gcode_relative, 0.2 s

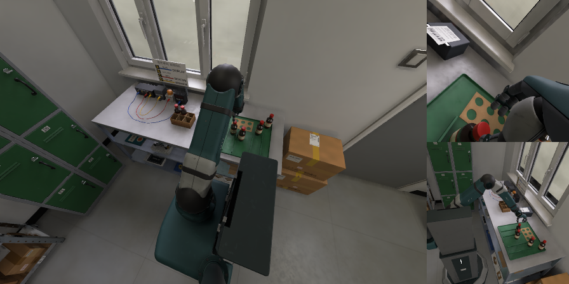R 45 -610 914, 0 0 -100, -6 -100 0, 42, tips 15 18 124, 24 76 126, 6 75 125. Base. Head -72 54. Camera -37 104 1606, 18 -55 -81, -95 -32 0

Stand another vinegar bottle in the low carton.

G91 G1 X-1.1 Y0.9 Z-0.9
